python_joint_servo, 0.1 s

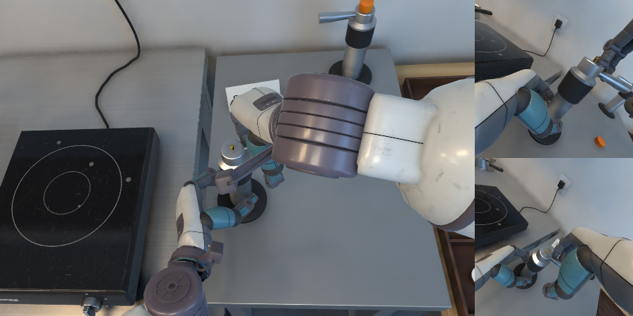R joints 142 0 -87 76 73 -76 58, 794 300 189, 1 0 -100, 94 35 1, 67, tips 21 15 153, 30 101 154, 6 103 154. L joints -15 106 37 118 17 -30 157, 803 348 54, 57 -65 -50, -76 -65 -1, 37, tips 22 -28 153, 30 -85 155, 6 -86 155. Torso joints 282. Camera 488 292 703, 51 7 -86, -1 -100 -9
right.servo_j([2.486, 0.004, -1.513, 1.321, 1.282, -1.335, 1.020])
right.gripper.move(0.067)
right.move_thumb(0.021, 0.015, 0.153)
right.move_index(0.030, 0.101, 0.154)
right.move_middle(0.006, 0.103, 0.154)
left.servo_j([-0.258, 1.854, 0.638, 2.067, 0.300, -0.518, 2.733])
left.gripper.move(0.037)
left.move_thumb(0.022, -0.028, 0.153)
left.move_index(0.030, -0.085, 0.155)
left.move_middle(0.006, -0.086, 0.155)
torso.move(0.282)

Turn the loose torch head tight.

right.servo_j([2.476, 0.061, -1.488, 1.432, 1.297, -1.333, 0.990])
right.gripper.move(0.066)
right.move_thumb(0.022, 0.015, 0.153)
right.move_index(0.030, 0.100, 0.154)
right.move_middle(0.006, 0.102, 0.154)
left.servo_j([-0.261, 1.855, 0.640, 2.066, 0.297, -0.519, 2.738])
left.gripper.move(0.022)
left.move_thumb(0.024, -0.058, 0.145)
left.move_index(0.030, -0.066, 0.149)
left.move_middle(0.006, -0.075, 0.151)
